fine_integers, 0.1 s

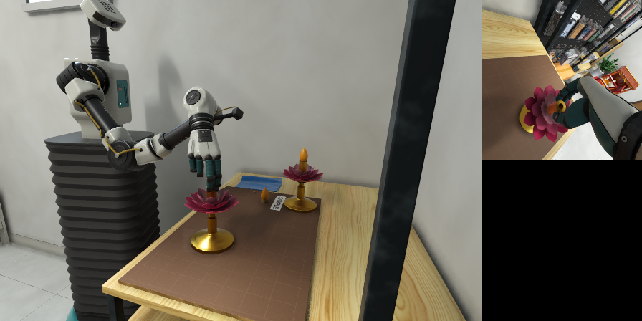R 524 -456 174, 0 0 -100, 31 -95 0, 23, tips 15 27 125, 24 64 126, 6 66 125, -10 43 56, -22 42 51. Base. Camera 645 -1087 407, -7 96 -26, 100 8 1
52432,-45603,17425,-31000,-4959,56,2285,1477,2725,12493,2411,6447,12596,601,6572,12522,-1011,4301,5563,-2194,4191,5050,0,0,0

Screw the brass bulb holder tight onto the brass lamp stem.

52374,-45671,17445,-28876,-12309,61,3435,1477,2025,12393,2311,7347,12496,601,7172,12522,-1011,4101,5963,-2194,3991,5450,8,0,5
